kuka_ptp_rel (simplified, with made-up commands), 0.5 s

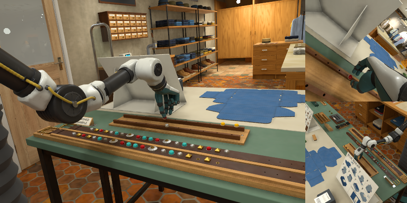R joints 38 4 65 5 -64 -3, 648 -268 49, 4 0 -100, 100 1 4, 20, tips 15 30 125, 24 64 126, 7 65 126, -10 40 66, -21 39 60. Torso joints 418. Base. Camera -109 -705 343, 81 53 -27, 52 -85 -10

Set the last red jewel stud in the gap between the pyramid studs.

PTP_REL {A1 -0.31, A2 -0.45, A3 -1.72, A4 -0.41, A5 2.04, A6 0.07}
GRIP(8.8)
SET_thumb({thumb_x 0.0, thumb_y 6.1, thumb_z 0.0})
SET_index({index_x 0.4, index_y -5.7, index_z -0.2})
SET_middle({middle_x -0.8, middle_y -5.2, middle_z 0.1})
